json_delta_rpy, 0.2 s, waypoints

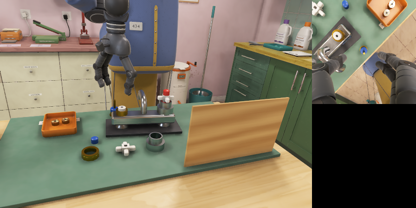R 599 -204 134, -2 -3 -100, -74 -67 4, 85, tips 0 -61 177, 15 48 178, -15 46 178. Base. Camera 1365 -272 410, -88 26 -41, 25 97 6

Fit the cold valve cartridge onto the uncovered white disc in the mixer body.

{"arm": {"position": {"x": -0.3, "y": 0.1, "z": -22.5}, "rotation": {"roll": 0.3, "pitch": 0.0, "yaw": 0.0}, "grip": 0.43, "thumb": {"thumb_x": 0.0, "thumb_y": 10.0, "thumb_z": 0.0}, "index": {"index_x": 0.0, "index_y": -12.0, "index_z": 0.0}, "middle": {"middle_x": 0.0, "middle_y": -12.0, "middle_z": 0.0}}}
